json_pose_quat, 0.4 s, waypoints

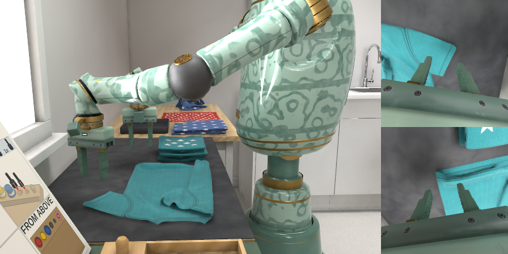R 459 -113 892, -1 0 -100, -100 0 1, 50. L 552 191 889, -1 1 -100, 91 -42 -1, 50. Base. Camera 341 1067 1180, -4 -98 -20, -100 4 -1
{"right": {"position": [0.459, -0.113, 0.892], "rotation": [0.002, 0.709, -0.706, -0.005], "gripper": 0.050}, "left": {"position": [0.552, 0.191, 0.889], "rotation": [0.006, -0.844, -0.537, 0.004], "gripper": 0.050}, "base": [0.000, 0.000, 0.000]}

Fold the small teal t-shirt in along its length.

{"right": {"position": [0.458, -0.113, 0.893], "rotation": [0.001, 0.709, -0.706, -0.004]}, "left": {"position": [0.551, 0.191, 0.889], "rotation": [0.006, -0.844, -0.537, 0.003]}, "base": [0.006, 0.000, 0.000]}
